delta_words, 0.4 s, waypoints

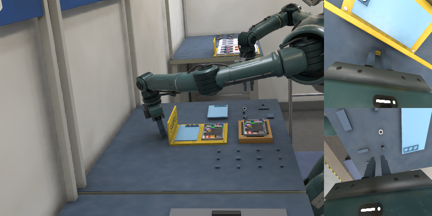R 329 496 1858, 0 100 0, -99 0 16, 16. L -46 575 1604, 21 98 3, 13 0 -99, 15. Base. Camera 592, -2 29 96, 100 9 0

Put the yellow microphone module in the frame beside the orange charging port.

R left 60 down 20 near 10 open 50 L right 2 up 62 near 1 cw 11 close 5 B500500500
